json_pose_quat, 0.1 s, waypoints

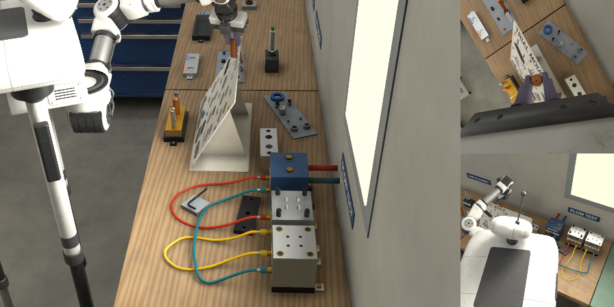R 737 198 343, 26 31 -91, 77 -63 0, 22. Base. Camera 157 -1522 1230, 25 77 -59, 95 -32 -1
{"arm": {"position": [0.737, 0.198, 0.343], "rotation": [0.087, -0.884, -0.418, -0.188], "gripper": 0.022}, "base": [0.000, 0.000, 0.000]}

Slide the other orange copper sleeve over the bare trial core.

{"arm": {"position": [0.690, 0.216, 0.312], "rotation": [0.088, -0.882, -0.425, -0.184], "gripper": 0.000}, "base": [0.000, -0.001, 0.000]}
